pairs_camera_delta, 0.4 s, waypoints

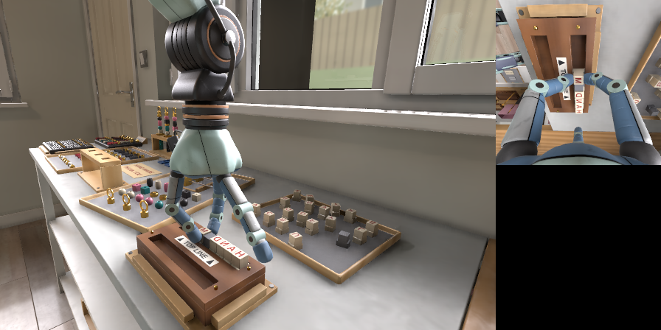R -58 96 376, -2 98 22, 98 -3 22, 81, tips 0 -16 147, 15 8 147, -97 56 127. Base. Camera 1003, 2 -97 -25

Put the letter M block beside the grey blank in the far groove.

position x=+0 y=+0 z=+0 rotation rx=+0.0 ry=+0.0 rz=+0.0 grip=+3 thumb thumb_x=+0 thumb_y=-2 thumb_z=+0 index index_x=+2 index_y=+1 index_z=+0 middle middle_x=+0 middle_y=+0 middle_z=-1 | base forward=+0 left=+0 turn_left=+0.0
